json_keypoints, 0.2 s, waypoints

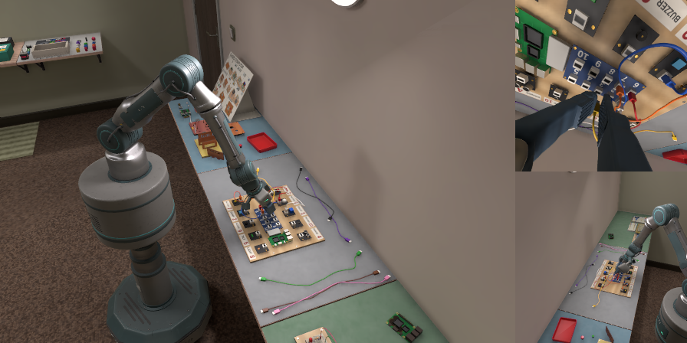R 352 -470 64, 44 -4 -90, 15 99 3, 9. Base. Camera -439 -1294 1063, 54 60 -58, 73 -68 -3
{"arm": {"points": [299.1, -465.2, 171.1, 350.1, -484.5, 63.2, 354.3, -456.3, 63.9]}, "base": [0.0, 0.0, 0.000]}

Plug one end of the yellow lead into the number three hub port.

{"arm": {"points": [297.1, -464.5, 163.2, 349.0, -483.2, 55.8, 353.4, -457.5, 56.6]}, "base": [-0.1, -0.1, 0.000]}
